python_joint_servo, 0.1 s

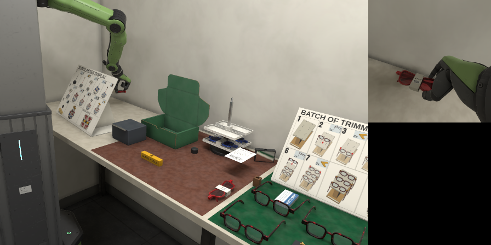R joints -50 67 86 -32 142, 245 -615 108, 31 7 -95, 17 -99 -2, 25, tips 15 19 124, 15 73 125, 6 45 63, -10 42 56. Torso joints 883. Base. Camera -1450 114 578, 76 -55 -34, -56 -82 7
arm.servo_j([-0.871, 1.169, 1.500, -0.551, 2.479])
arm.gripper.move(0.025)
arm.move_thumb(0.015, 0.019, 0.124)
arm.move_index(0.015, 0.073, 0.125)
arm.move_middle(0.006, 0.045, 0.063)
arm.move_ring(-0.010, 0.042, 0.056)
torso.move(0.883)
base.move(0.000, 0.000, 0.000)

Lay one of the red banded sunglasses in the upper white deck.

arm.servo_j([-0.842, 1.138, 1.480, -0.542, 2.438])
arm.gripper.move(0.010)
arm.move_thumb(0.016, 0.032, 0.122)
arm.move_index(0.016, 0.060, 0.123)
arm.move_middle(0.007, 0.045, 0.063)
torso.move(0.909)
